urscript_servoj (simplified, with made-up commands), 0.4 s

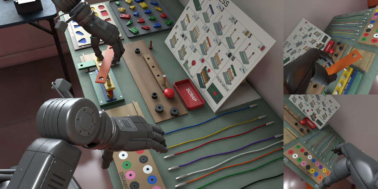R joints 126 73 -94 128 -96 74 -137, 438 -256 246, 0 0 -100, 97 25 0, 96, tips 15 -12 123, 21 106 124, 4 106 125, -13 107 122, -28 104 102. L joints 137 49 -123 126 75 -49 57, 463 132 178, 0 0 -100, -89 45 0, 24, tips 15 -26 124, 23 -66 125, 7 -65 125, -10 -42 56, -22 -42 51. Torso joints 175. Camera 377 -574 784, 18 64 -74, 96 -28 -1
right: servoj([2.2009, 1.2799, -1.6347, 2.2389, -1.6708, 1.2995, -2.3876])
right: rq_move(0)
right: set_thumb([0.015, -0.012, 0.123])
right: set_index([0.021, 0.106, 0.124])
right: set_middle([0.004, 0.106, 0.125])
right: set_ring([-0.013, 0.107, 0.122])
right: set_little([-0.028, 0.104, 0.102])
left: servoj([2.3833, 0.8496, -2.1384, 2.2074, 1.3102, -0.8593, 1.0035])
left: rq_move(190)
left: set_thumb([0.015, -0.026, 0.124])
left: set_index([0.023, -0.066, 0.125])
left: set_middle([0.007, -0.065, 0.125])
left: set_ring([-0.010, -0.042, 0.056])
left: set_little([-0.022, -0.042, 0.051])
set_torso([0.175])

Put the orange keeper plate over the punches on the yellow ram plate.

left: servoj([2.4335, 0.8763, -2.1782, 2.2948, 1.2006, -1.0317, 1.3510])
left: rq_move(230)
left: set_thumb([0.018, -0.053, 0.115])
left: set_index([0.022, -0.052, 0.121])
left: set_middle([0.006, -0.051, 0.119])
left: set_ring([-0.011, -0.042, 0.056])
left: set_little([-0.021, -0.041, 0.051])
